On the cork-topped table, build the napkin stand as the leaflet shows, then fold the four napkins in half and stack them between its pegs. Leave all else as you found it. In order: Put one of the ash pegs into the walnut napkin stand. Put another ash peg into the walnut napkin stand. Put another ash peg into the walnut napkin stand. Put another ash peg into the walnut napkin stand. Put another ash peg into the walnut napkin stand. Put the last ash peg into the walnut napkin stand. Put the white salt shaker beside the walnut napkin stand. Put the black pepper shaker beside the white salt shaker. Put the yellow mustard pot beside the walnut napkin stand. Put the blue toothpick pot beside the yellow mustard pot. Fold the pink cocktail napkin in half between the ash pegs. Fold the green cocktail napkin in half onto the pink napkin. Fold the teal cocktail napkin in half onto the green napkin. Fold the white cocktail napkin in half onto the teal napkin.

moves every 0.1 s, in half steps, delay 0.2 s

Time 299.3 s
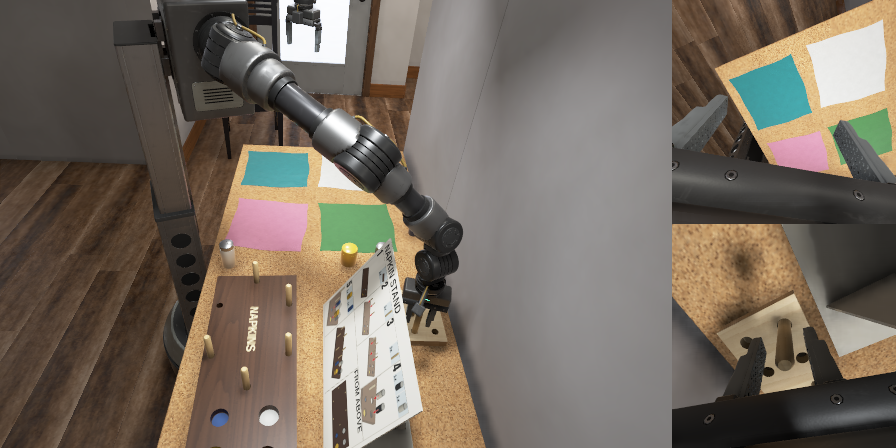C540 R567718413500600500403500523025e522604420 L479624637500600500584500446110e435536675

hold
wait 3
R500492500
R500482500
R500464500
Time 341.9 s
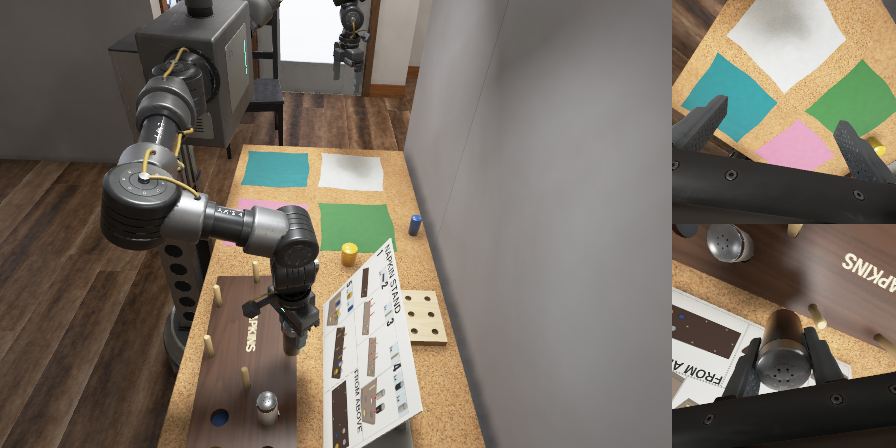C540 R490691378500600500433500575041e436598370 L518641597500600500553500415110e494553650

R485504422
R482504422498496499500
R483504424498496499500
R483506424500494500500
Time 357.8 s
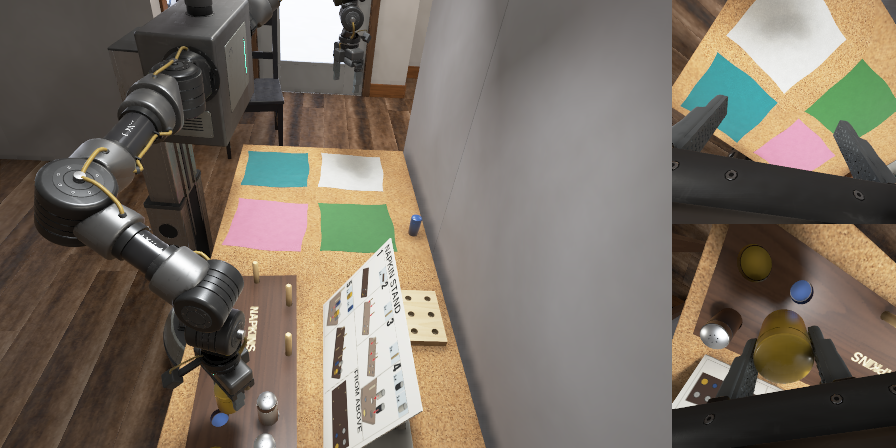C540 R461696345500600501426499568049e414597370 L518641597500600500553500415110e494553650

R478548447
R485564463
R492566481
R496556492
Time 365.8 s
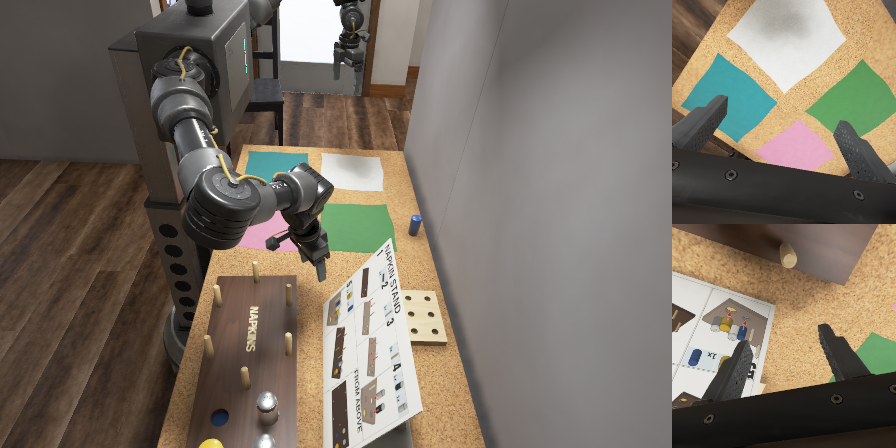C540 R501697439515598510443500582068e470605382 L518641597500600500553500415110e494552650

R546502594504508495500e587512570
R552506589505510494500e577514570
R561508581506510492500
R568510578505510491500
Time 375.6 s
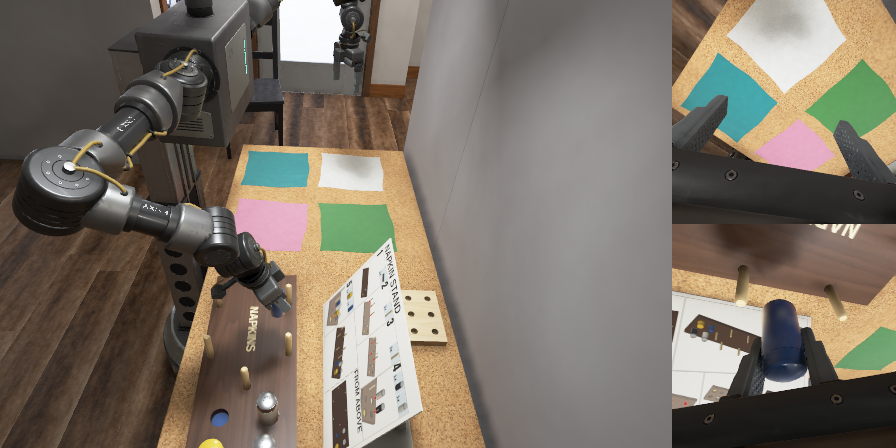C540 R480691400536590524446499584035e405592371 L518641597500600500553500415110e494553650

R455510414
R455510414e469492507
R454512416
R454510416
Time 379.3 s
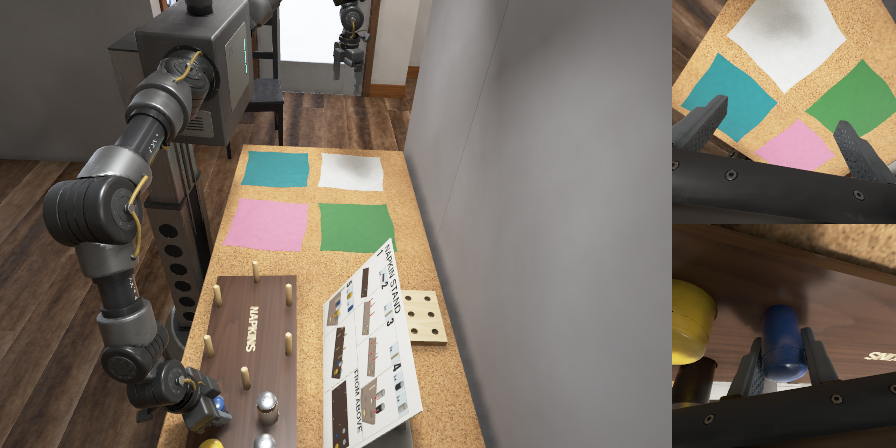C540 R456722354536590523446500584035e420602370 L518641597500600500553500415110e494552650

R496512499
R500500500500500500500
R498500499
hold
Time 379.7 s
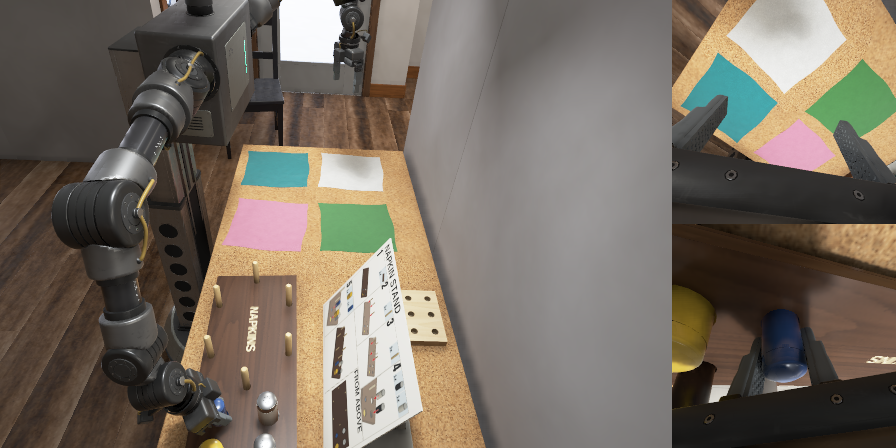C540 R456723354536590523446500584035e422603370 L518641598500600500553500415110e494552650

hold
hold
hold
R498500499499500502521
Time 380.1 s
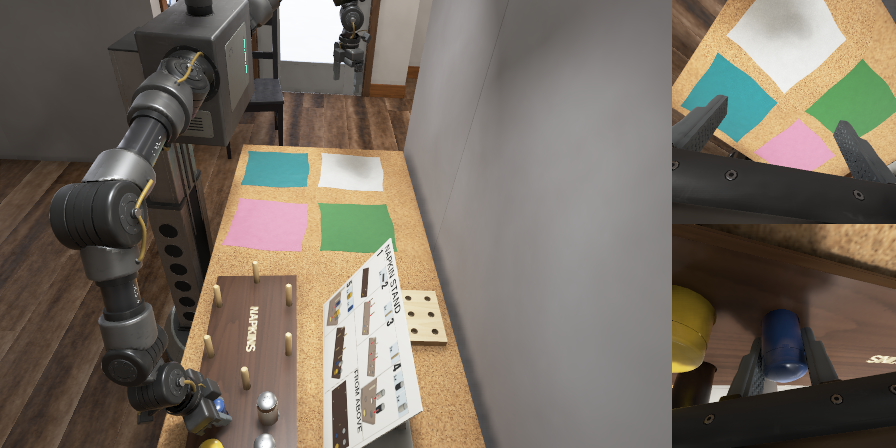C540 R456723354536590523446500584035e421603370 L518641597500600500553500415110e494552650

R497500498
hold
hold
hold
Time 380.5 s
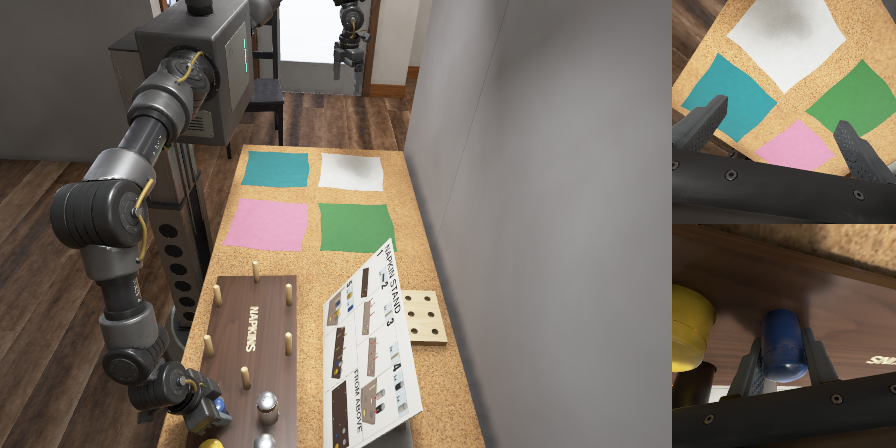C540 R456723354535591523446500584045e421603370 L518641597500600500553500415110e494552650

hold
hold
hold
hold
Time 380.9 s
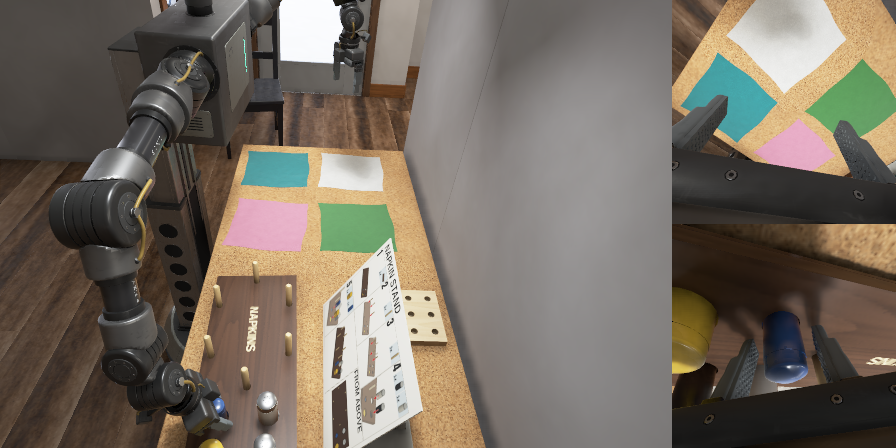C540 R455723354535591523446500584056e421603370 L518641597500600500553500415110e494552650

R499494502
R499488502
R497474500
R498460499
R497444498e459458501 Le500500500
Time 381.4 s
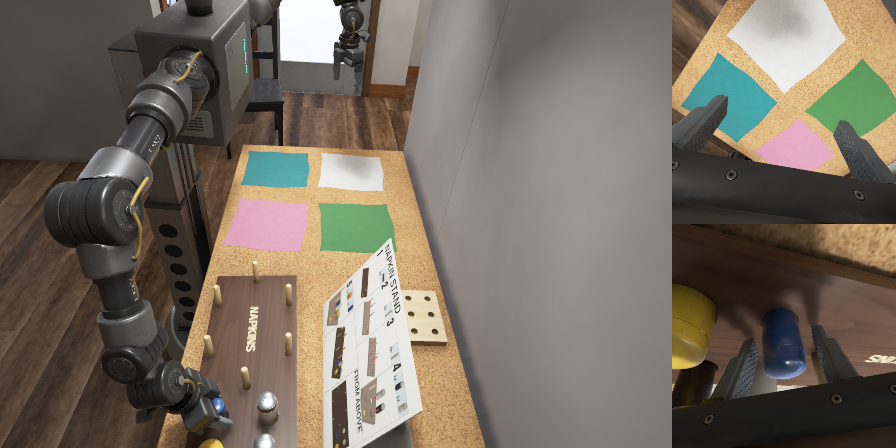C540 R455721354535591523446500584056e418601370 L518641597500600500553500415110e494552650

R497436498
R497432500
R505436506500494500500
R509446517496484502500
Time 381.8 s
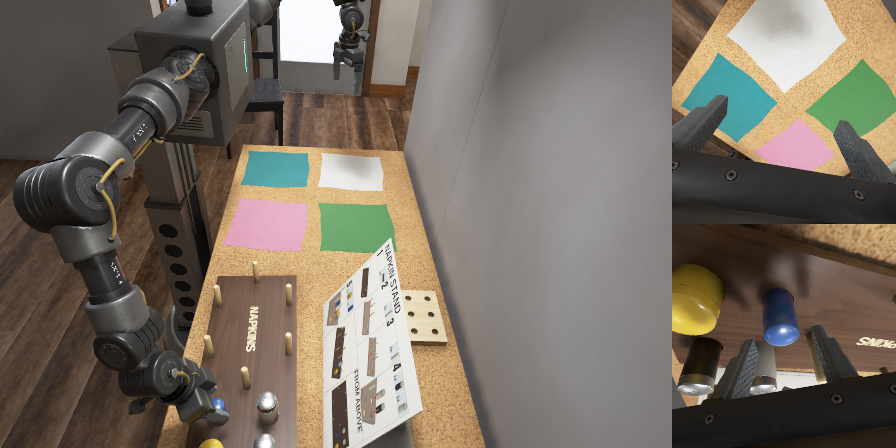C540 R455710353535591522446500584056e410592370 L518641597500600500553500415110e494552650

R516460525495472504500
R521468532492466504500
R523472533491464505500
R523474536491466505500
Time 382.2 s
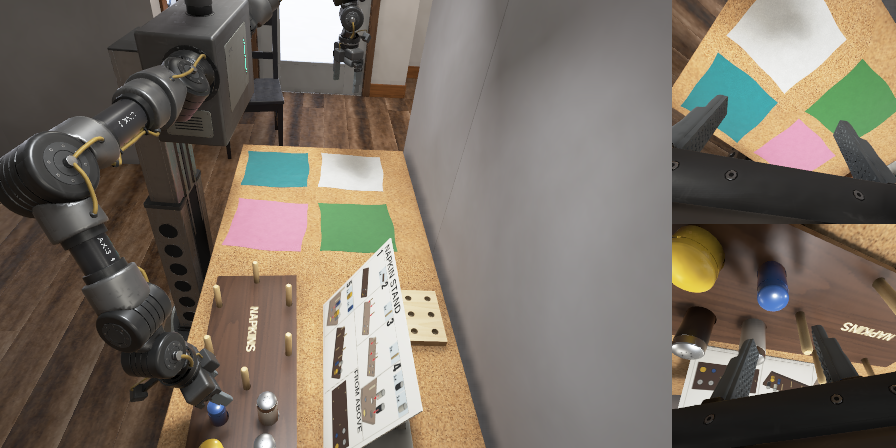C540 R457701357530592524434502575056e407587371 L518641597500600500553500415110e494552650

R524472534491466505500
R524472534492466504500
R524472534492464504500
R523474533491464505500
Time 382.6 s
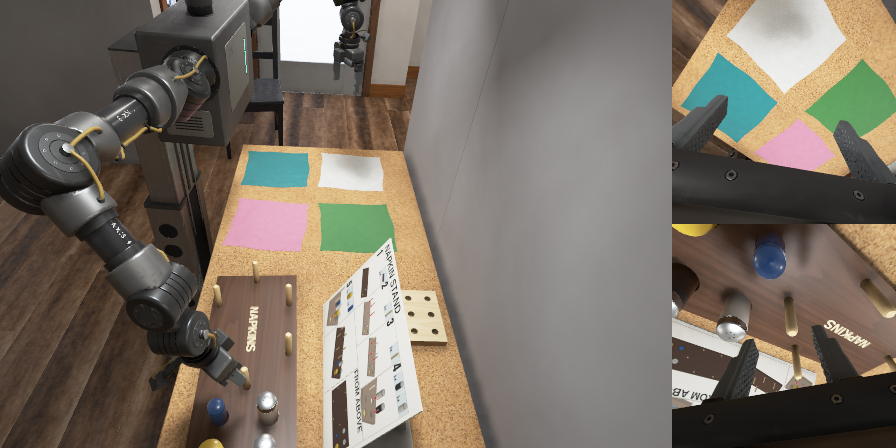C540 R462695364522595524419504558056e408584371 L518641597500600500553500415110e494552650

R524474534491466505500
R524474534491466505500
R524472534491466505500
R524472534491464505500
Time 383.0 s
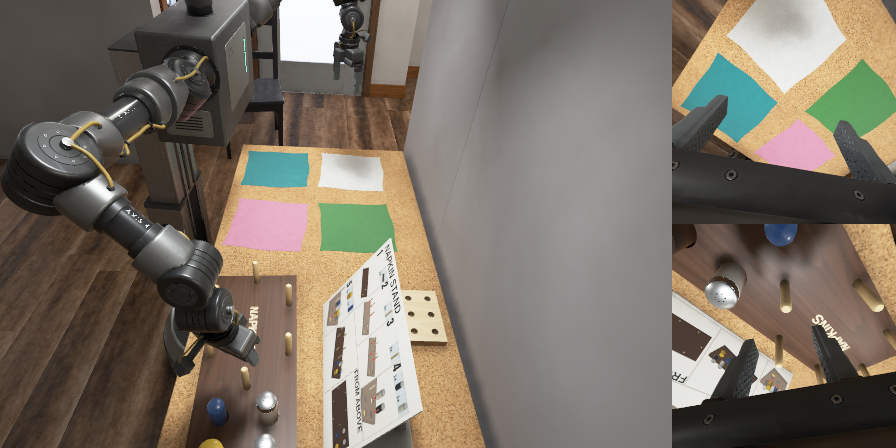C540 R467690370513597522407504537056e410584371 L518641597500600500553500415110e494552650

R524472534492464504500
R524474531492466504500
R522474530494468505500
R520478526494472505500
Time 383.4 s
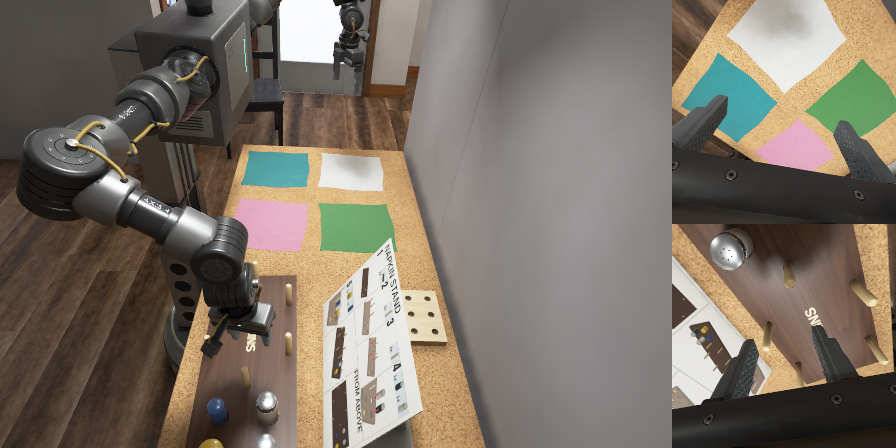C540 R471685376506598518401503515056e414586370 L518641597500600500553500415110e494552650

R516482522494476505500
R511488516495484504500
R507492511497490500500
R504496505
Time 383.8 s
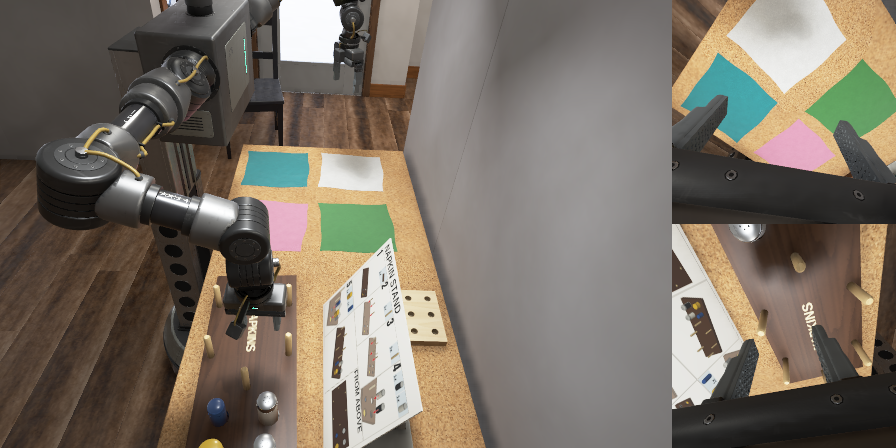C540 R475681381500599515400500498056e418590370 L518641597500600500553500415110e494552650

R502498501500498500500
hold
hold
hold
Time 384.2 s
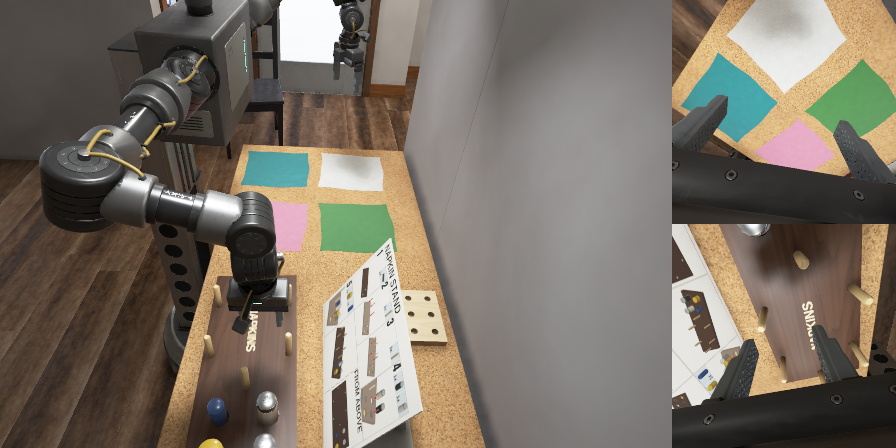C540 R475681381500599514400500496056e419590370 L518641597500600500553500415110e494552650

B496500500
B483500500
B469500500
B462500500
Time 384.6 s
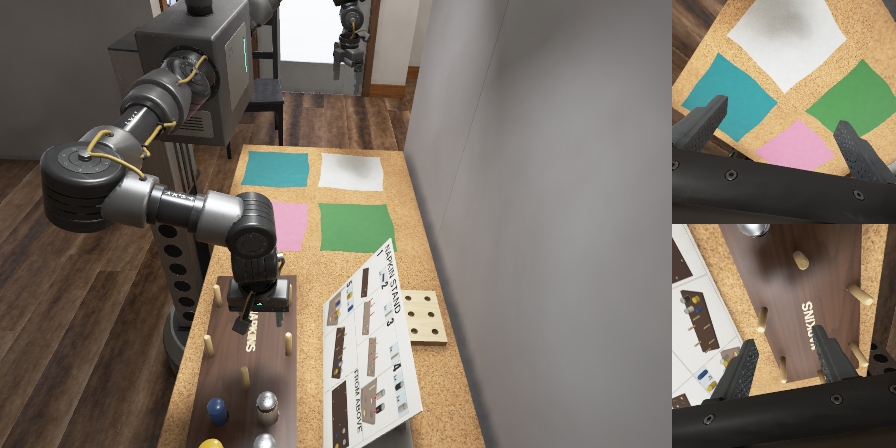C540 R474681381499599514400499496056e417590370 L517641597499600500553501415110e491552651

B467500499
B480500499
hold
hold
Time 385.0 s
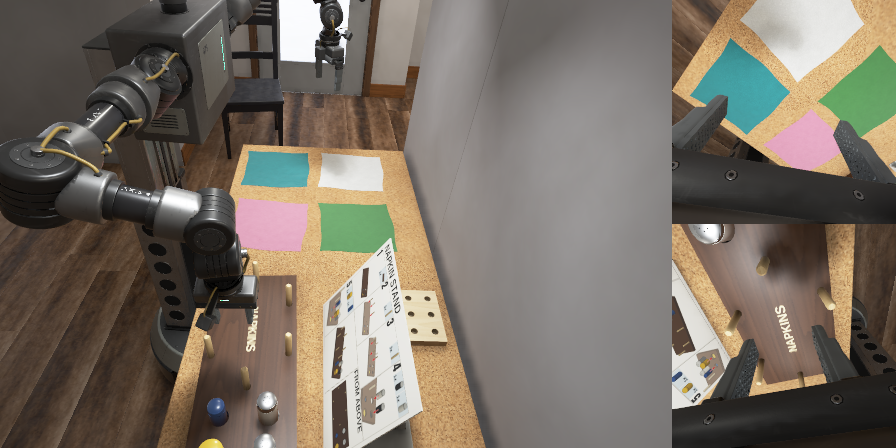C540 R457680382501599514400501496056e403590370 L499640598501600500553500415110e479552651

hold
hold
hold
hold
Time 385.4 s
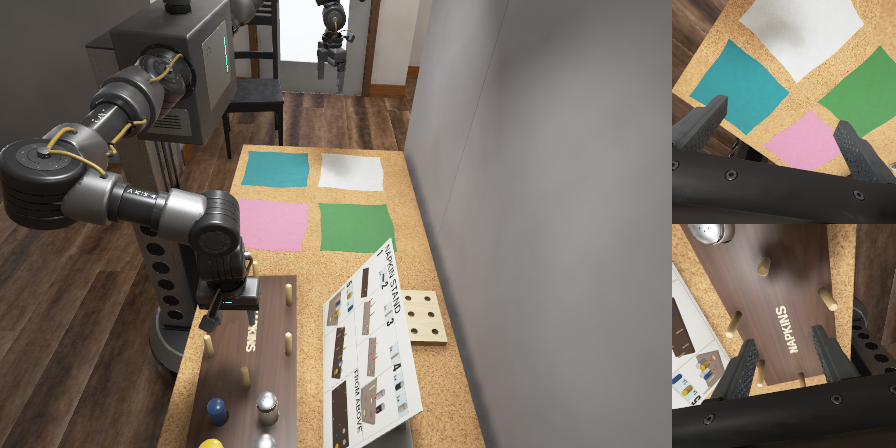C540 R461681382499599514400499496056e403590370 L504642598499600500553501415110e479553651

hold
hold
hold
hold
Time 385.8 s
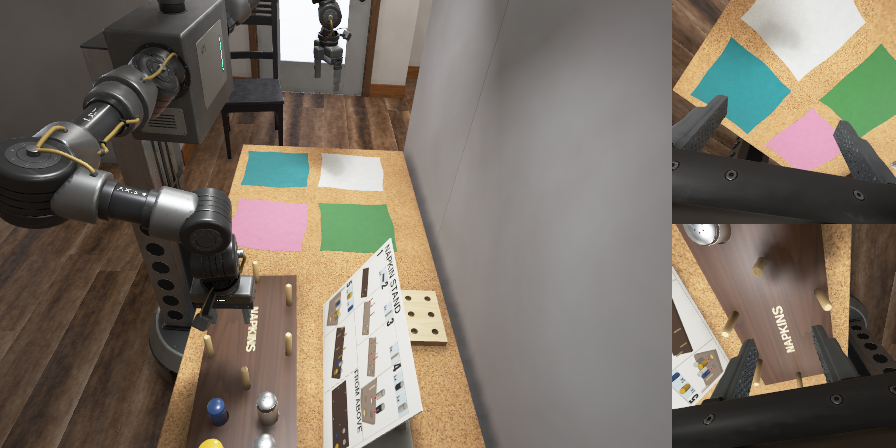C540 R459681382500599514400500496056e403590370 L502641598500600500553500415110e479552651

hold
E504500
E522502
E553504
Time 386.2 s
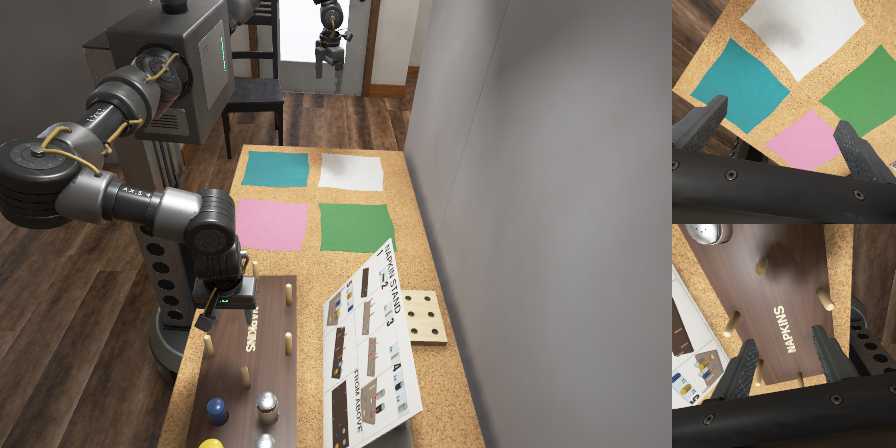C540 R459681382500599514400500496056e403590370 L502641598500600500553500415110e479552651

E588507
E617509
E632510
E631510
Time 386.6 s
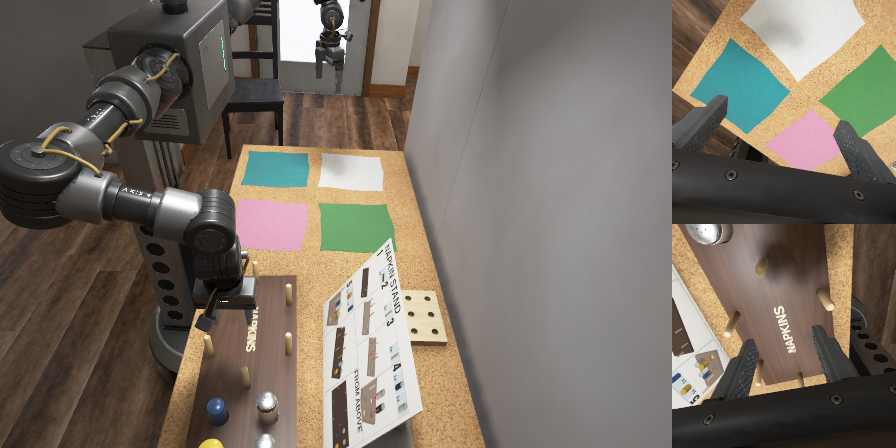C540 R460681382499599514400500496056e403590370 L503641598500600500553500415110e479552651

E613509
E582507
hold
hold
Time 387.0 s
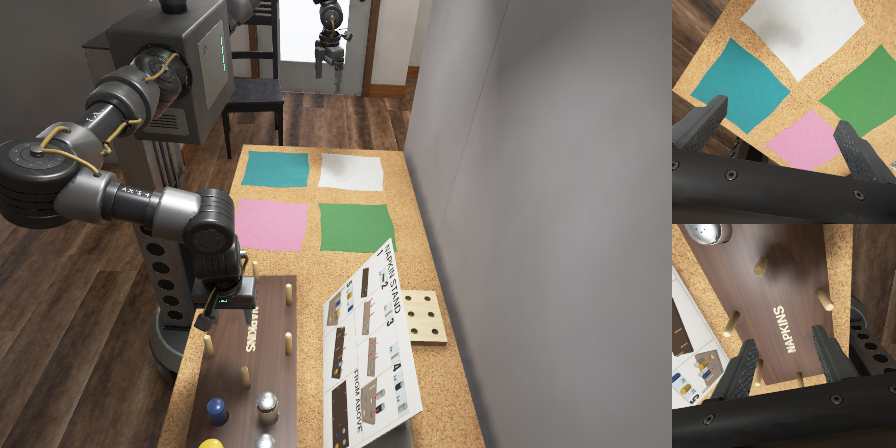C540 R459681382500599514400500496056e403590370 L502641598500600500553500415110e479552651

hold
hold
hold
hold
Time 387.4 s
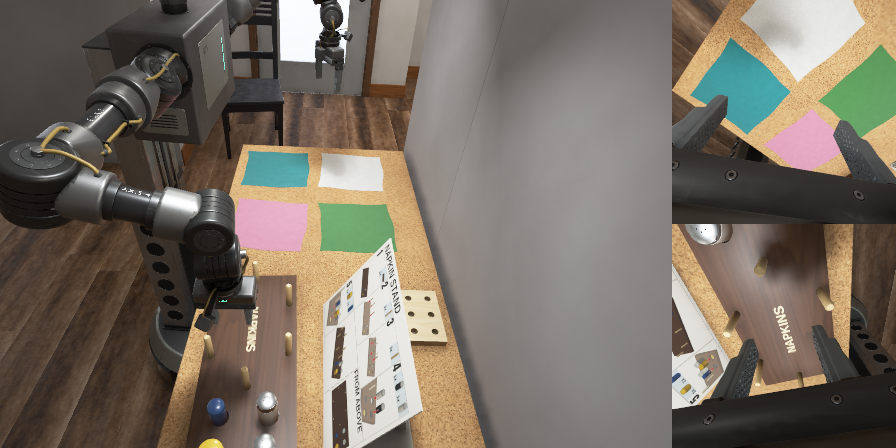C540 R459681382500599514400500496056e403590370 L502641598500600500553500415110e479552651

hold
R502500504 L498502500500496500460
R504500508 L498504498500492500460
R507502516 L496506496500486500460
R511504522498500500500 L494510494500478500461
R517506529 L490514492500470500500
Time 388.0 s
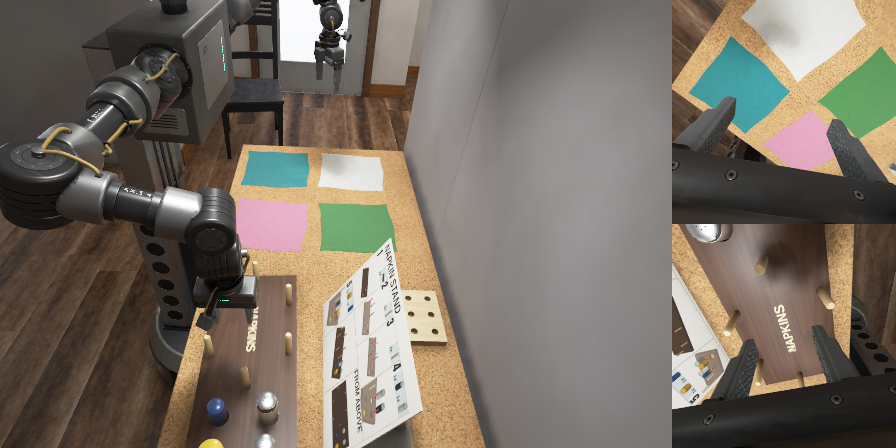C540 R460681383500599514400500496056e404591370 L502641598500600500557500418080e479553651

R519506537498502500500 L488518490500464500500
R522506541498502500500 L488518488500460500500
R522506543 L488520488500456500500
R522506543498500500500 L488520488500456500500
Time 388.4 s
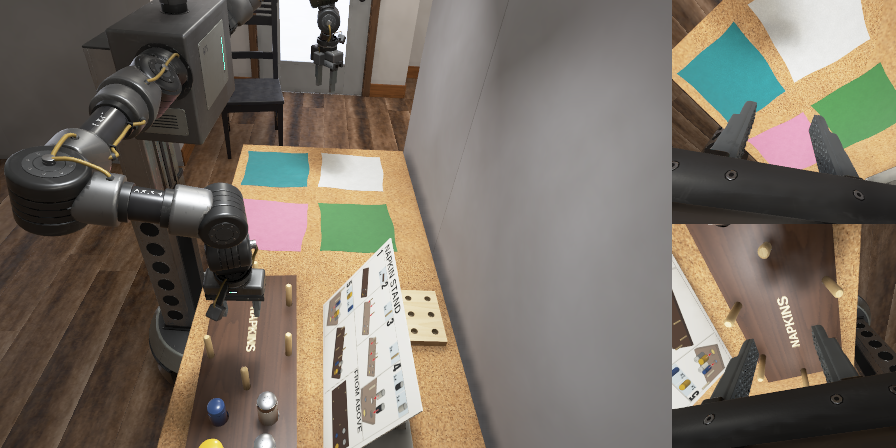C540 R464682390500599513400500497056e408594370 L500645596500600500574501433056e481554650

R524506543498502500500 L487520486500456500500e512504490
R524506543496502500500 L487518486500458500500
R524508541 L488518488500458500500
R522508543 L486520489500458500500
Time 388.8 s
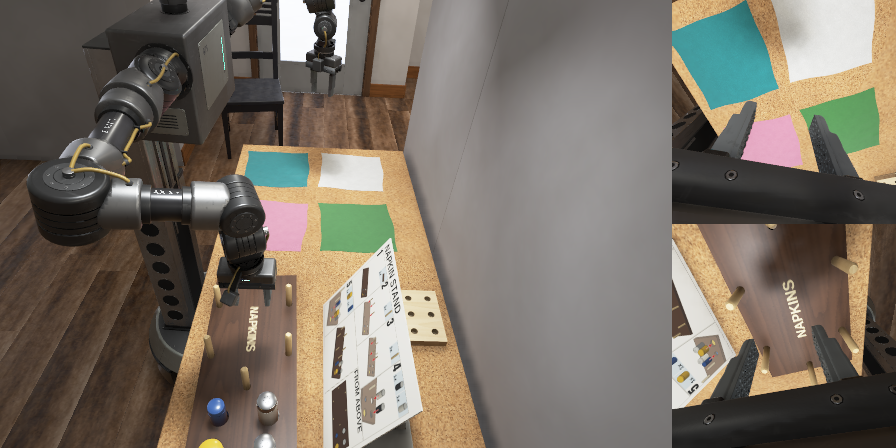C540 R468683398500599511400500498056e414599371 L498648593500600501590501457056e483556648

R522508543498502500500 L488520488498458498500
R522506543 L488520488498458500500
R524506543e540520508 L488520488500456500500
R524506543498500500500e546512510 L486520489500456500500
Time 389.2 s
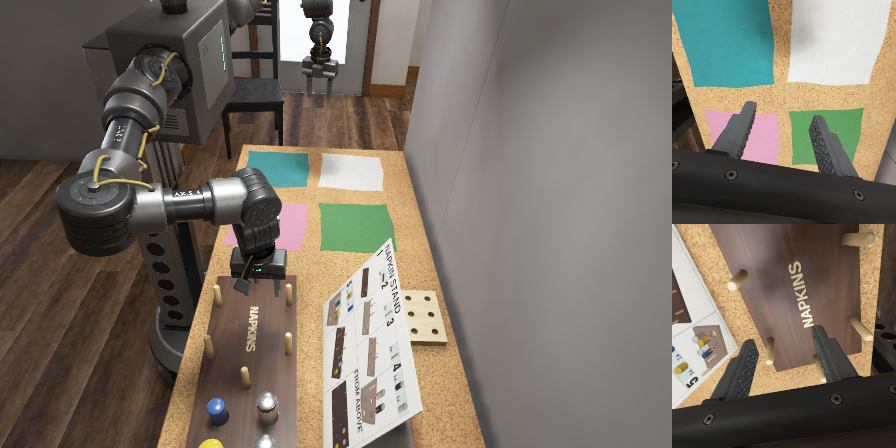C540 R473685406500600510400500499056e421605372 L495652591500600500599500484056e486558647

R524506543496502500500e550510512 L487520486500456500500
R522506543e551512514 L487520486500458500500
R522506543e549506514 L488520488500458500500
R522508541498500500500e547506514 L485520487500458500500
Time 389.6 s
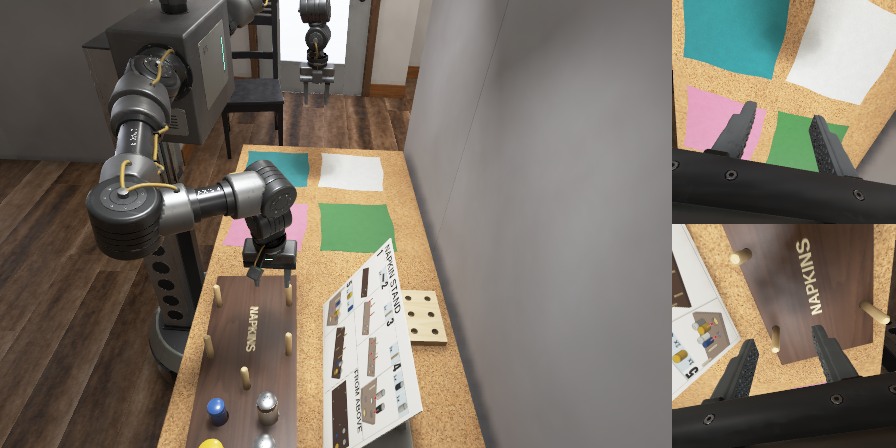C540 R477686414500600508400500500056e431607374 L493656589500600500599500513056e489560643

R522508543e549504516 L483522485500456500500
R518508543496502500500e551502518 L483526481500456500500
R516508543e549498518 L485526481500458500500
R512508544e545498518 L485526479500458500500
